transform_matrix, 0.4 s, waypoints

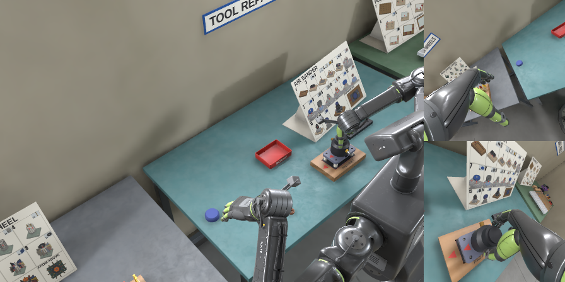R 391 -344 997, -1 -1 -100, 47 -88 1, 63, tips 15 8 124, 23 86 126, 6 86 126, -10 41 66, -21 39 60. L 291 341 1248, 0 0 -100, -100 0 0, 96, tips 15 12 123, 21 -106 124, 4 -106 125, -13 -107 122, -28 -104 102. Base. Camera -199 862 2266, 55 -47 -69, -72 -69 -10
right matrix: 0.881 0.473 -0.006 0.391 0.473 -0.881 -0.012 -0.344 -0.011 0.007 -1.000 0.997; gripper: 0.063; thumb: 0.015 0.008 0.124; index: 0.023 0.086 0.126; middle: 0.006 0.086 0.126; ring: -0.010 0.041 0.066; little: -0.021 0.039 0.060
left matrix: 0.000 -1.000 -0.003 0.291 -1.000 0.000 -0.002 0.341 0.002 0.003 -1.000 1.248; gripper: 0.096; thumb: 0.015 0.012 0.123; index: 0.021 -0.106 0.124; middle: 0.004 -0.106 0.125; ring: -0.013 -0.107 0.122; little: -0.028 -0.104 0.102
base: 0.000 0.000 0.000

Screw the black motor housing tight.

right matrix: 0.338 0.941 -0.003 0.391 0.941 -0.338 -0.016 -0.346 -0.016 0.002 -1.000 0.997; index: 0.023 0.085 0.126; middle: 0.006 0.085 0.126; ring: -0.010 0.040 0.065
left matrix: 0.000 -1.000 -0.003 0.290 -1.000 0.000 -0.002 0.340 0.002 0.003 -1.000 1.249
